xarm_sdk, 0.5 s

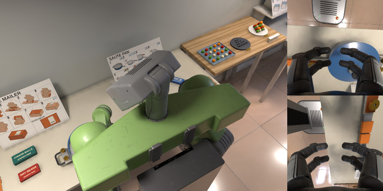R 326 -110 960, 0 0 -100, 100 3 0, 32, tips 19 -24 131, 18 24 130, -18 24 131, -18 -24 131. L 327 116 960, 1 0 -100, -7 100 0, 21, tips 18 19 130, 18 -18 130, -18 -17 130, -18 18 130. Base. Camera -290 196 2041, 58 -28 -77, -47 -88 -3
right.set_servo_cartesian([325.9, -110.1, 959.8, 179.8, 0.2, 91.5])
right.set_gripper_position(215)
right.move_thumb(18.6, -24.1, 130.6)
right.move_index(18.4, 23.9, 130.4)
right.move_middle(-18.4, 23.8, 130.7)
right.move_ring(-18.4, -23.7, 130.8)
left.set_servo_cartesian([327.3, 116.3, 959.9, -180.0, 0.3, -175.8])
left.set_gripper_position(139)
left.move_thumb(17.9, 18.6, 130.4)
left.move_index(18.4, -18.0, 130.5)
left.move_middle(-18.4, -17.4, 130.1)
left.move_ring(-18.4, 18.1, 130.4)
base.move(0.0, 0.0, 0.0)

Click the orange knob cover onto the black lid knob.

right.set_servo_cartesian([327.5, -111.7, 958.9, 179.9, 0.0, 91.5])
right.set_gripper_position(217)
right.move_thumb(18.7, -24.2, 131.2)
right.move_index(18.4, 24.0, 129.8)
right.move_middle(-18.4, 23.4, 130.8)
right.move_ring(-18.4, -23.4, 130.9)
left.set_servo_cartesian([328.8, 114.7, 959.5, -180.0, 0.2, -175.8])
left.set_gripper_position(140)
left.move_index(18.4, -18.4, 130.4)
left.move_middle(-18.4, -17.5, 130.1)
left.move_ring(-18.4, 18.1, 130.3)
base.move(72.1, -99.9, -0.1)
